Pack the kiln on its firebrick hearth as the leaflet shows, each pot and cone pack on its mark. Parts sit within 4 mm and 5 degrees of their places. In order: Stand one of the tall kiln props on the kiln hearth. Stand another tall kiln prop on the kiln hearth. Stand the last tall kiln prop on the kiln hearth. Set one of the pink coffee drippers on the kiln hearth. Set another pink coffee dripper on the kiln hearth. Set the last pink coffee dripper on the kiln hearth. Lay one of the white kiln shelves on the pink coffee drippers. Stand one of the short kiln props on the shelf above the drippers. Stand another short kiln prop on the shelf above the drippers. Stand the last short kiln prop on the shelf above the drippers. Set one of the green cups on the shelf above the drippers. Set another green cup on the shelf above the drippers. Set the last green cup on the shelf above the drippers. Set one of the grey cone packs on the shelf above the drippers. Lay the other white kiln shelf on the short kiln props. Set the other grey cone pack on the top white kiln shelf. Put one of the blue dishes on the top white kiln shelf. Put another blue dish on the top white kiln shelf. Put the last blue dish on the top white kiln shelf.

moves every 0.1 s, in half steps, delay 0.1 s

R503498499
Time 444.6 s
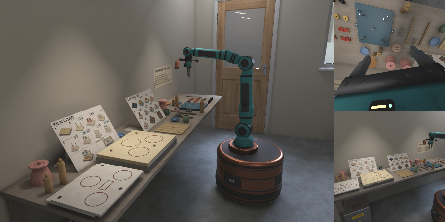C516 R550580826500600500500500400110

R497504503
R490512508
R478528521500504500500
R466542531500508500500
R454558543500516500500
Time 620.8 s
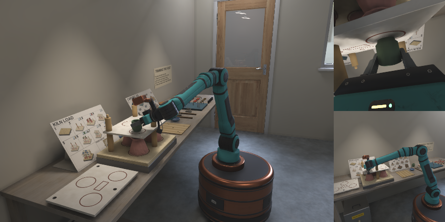C516 R450609561419543540456500410056

hold
hold
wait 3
R502482501
R502466501
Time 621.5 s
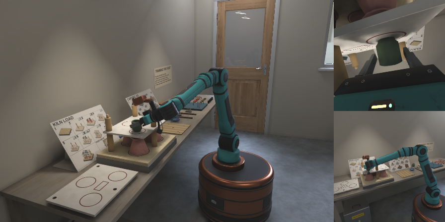C516 R450610561419543540456500410074

R502440501
R500420504
R493408515502498501500
R483406532505496498500
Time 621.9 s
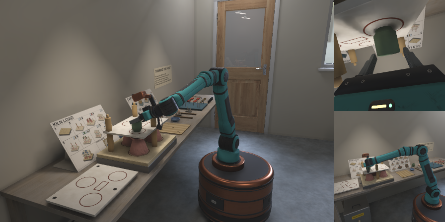C516 R450602561419543540456500410074

R465418559512492492500
R447430583520488485510
R434446602530480476500
R430460611537474471500
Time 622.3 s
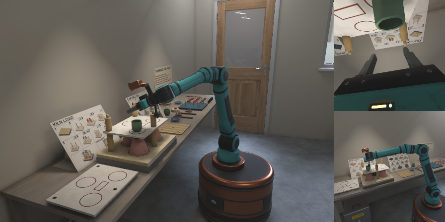C516 R445588568419544539459507409081

R432474612544466465500
R436482607549462461500
R441488601551458460500
R446492594553456460500
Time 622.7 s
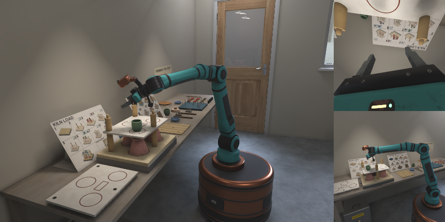C516 R433583587421550537480535409084

R447498592553456460500
R450502591550454461500
R450506591550452461500
R452508592549450461500
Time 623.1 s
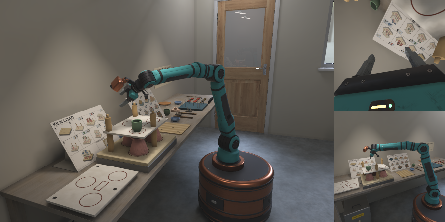C516 R423583602425557534513563423084

R452508592548450462500
R452510592548448462500
R449510593547448464500
R449510593547446464500
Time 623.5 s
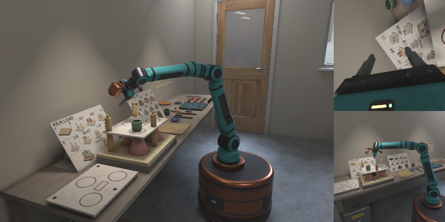C516 R415585617430565530548574452084

R450512591544444465500
R452512592544442467500
R454514591542442466500
R455518594543440469500
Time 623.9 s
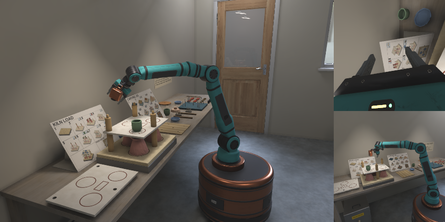C516 R406588632435571526572569491084

R456524592541440468500
R461530592540438470500
R466538590538438469500
R467548586537436471500
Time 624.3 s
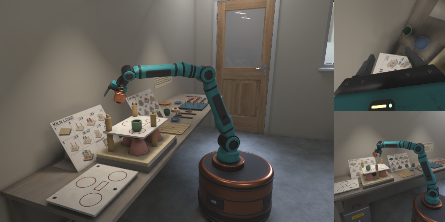C516 R398592648440577522579552533084

R468562575537436473500
R470576561536434474500
R468594541534434474500
R467612525531436475500
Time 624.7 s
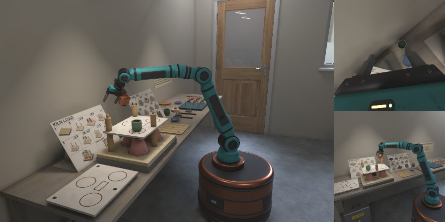C516 R392602660446582517566528570084

R464626517528442477500
R468628518523448482500
R474620523517460486500
R483606527511472490500
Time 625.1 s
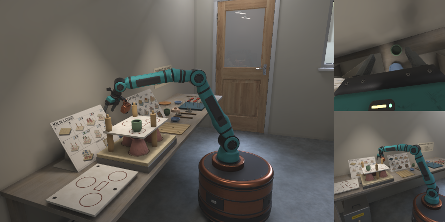C516 R386622664452587514539507592084

R491592525507484494500
R496574518
R500558511
R500540504
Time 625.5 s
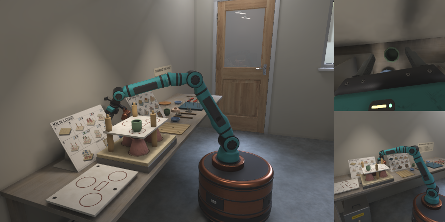C516 R384639668454588512527500596084

R501522503500500500500
hold
hold
hold
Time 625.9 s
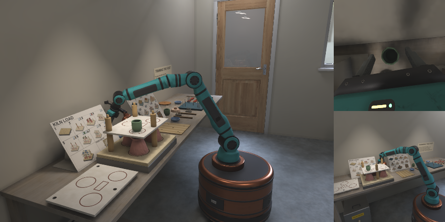C516 R383645669454588512527500596084

R503506499
R502518496
R502532496
R501542498
R503544499
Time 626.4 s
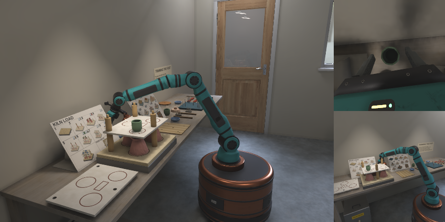C516 R383648668454588513527500596084

R502542501
R502534501
R502526501
R502514501
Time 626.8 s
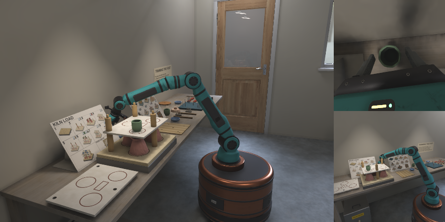C516 R383655668454588512527500596084

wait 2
R502498501500500500460
R502496501500500500460
R502496501500500500460
R502496501
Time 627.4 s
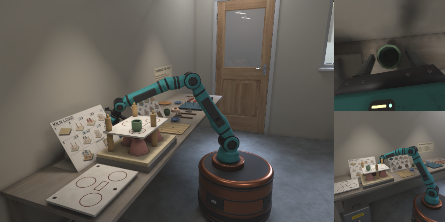C516 R383657668454588513527500596084

hold
R502498501500500500460
R502498501500500500490
R502498501500500500490
R502498501500500500490
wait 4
R502484501
R502468501
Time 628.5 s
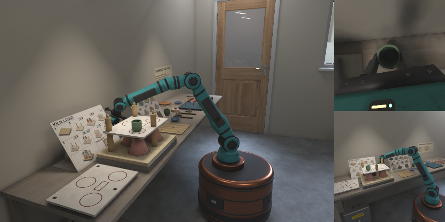C516 R383657668454588512527500596057

R507442494500498500500
R514424484
R527406469500496500500
R541396457500496500500
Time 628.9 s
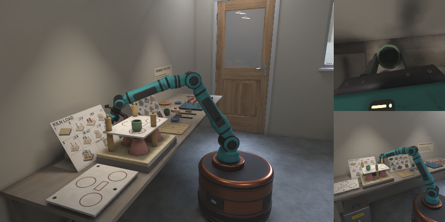C516 R384650667454588512526500597057

R557388451500492500500
R570390453500488500500
R581390462498486499500
R586392471498484499500
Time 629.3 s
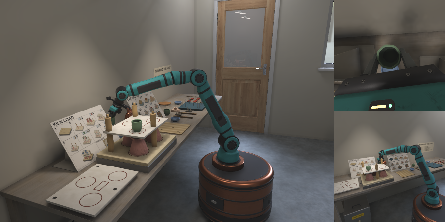C516 R392633660454588511522500598057

R589392472498484499500
R590394466500484500500
R586400451500484500500
R579406433501482498500
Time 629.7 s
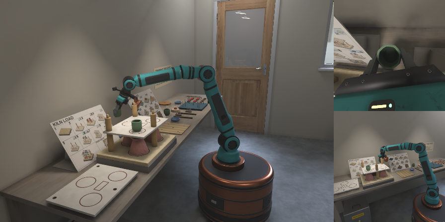C516 R406615654453588506513500599057

R566420412501482498500
R557434394500482500500
R546454378500484500500
R538466368499484502500
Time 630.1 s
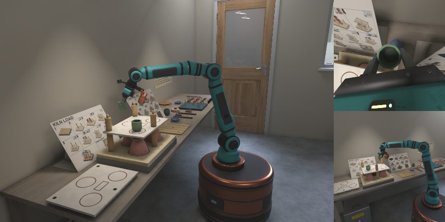C516 R418602641454589502503500600057

R535480364497484501500
R535486364497484501500
R542490370497484501500
R546492374500486500500
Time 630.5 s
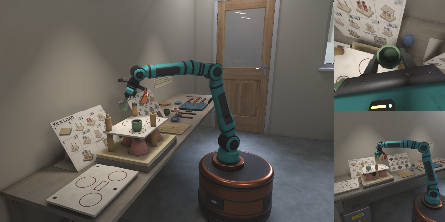C516 R424598618453588497494500600057

R551502387500490500500
R548512403500494500500
R540526430
R530536454
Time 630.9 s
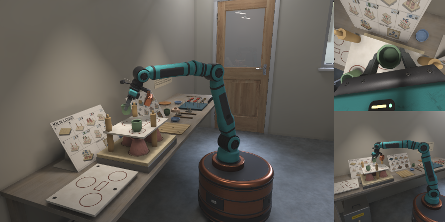C516 R432598598453588495488500599057

R517538477
R509534491
R504520500
R501508503
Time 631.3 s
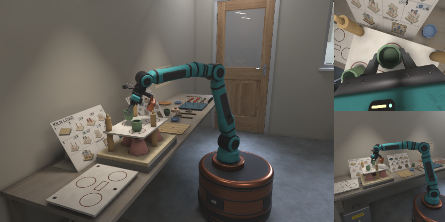C516 R436604592453588494487500599057

hold
hold
R503504503
R503510503
